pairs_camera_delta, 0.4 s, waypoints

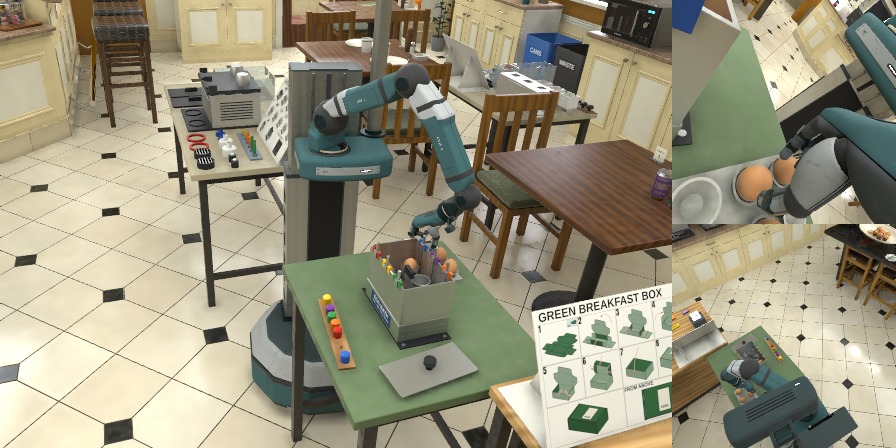R 266 65 1792, 1 82 58, -84 -31 45, 28, tips 15 17 125, 15 77 125, 7 43 74. Base. Camera 1033, 5 -86 -51

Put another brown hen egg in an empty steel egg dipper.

position x=-1 y=+28 z=+17 grip=+1 thumb thumb_x=+0 thumb_y=+0 thumb_z=+0 index index_x=+0 index_y=+0 index_z=+0 middle middle_x=+0 middle_y=+1 middle_z=-1 | base forward=+0 left=+0 turn_left=+0.0
